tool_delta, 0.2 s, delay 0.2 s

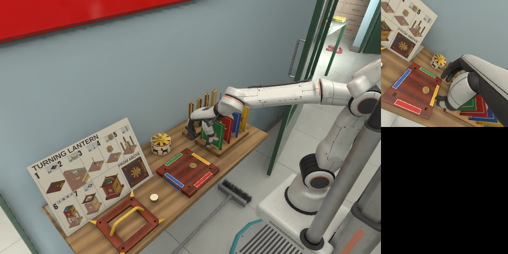R 62 757 895, 1 100 1, -71 0 70, 60, tips 21 26 177, 33 107 178, 9 107 178, -14 57 94, -31 56 85. Base. Camera 948, 2 61 79, 100 -3 0

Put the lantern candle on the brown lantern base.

R592504534500501497500t500500500i500500500m500500500r500500500l501500500 B500500500
